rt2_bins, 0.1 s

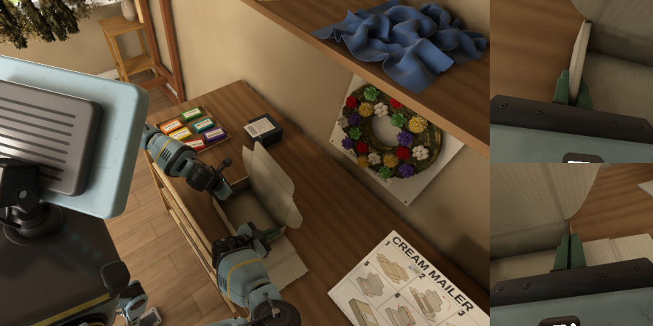R 591 -133 61, 93 -3 -36, -4 -100 0, 2. L 578 99 31, 58 -2 -81, -4 -100 0, 9. Base. Camera 250 -404 946, 37 50 -78, 82 -57 3

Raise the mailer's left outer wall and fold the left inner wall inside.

0 128 128 128 128 128 126 255 128 128 130 128 128 128 254 128 128 128
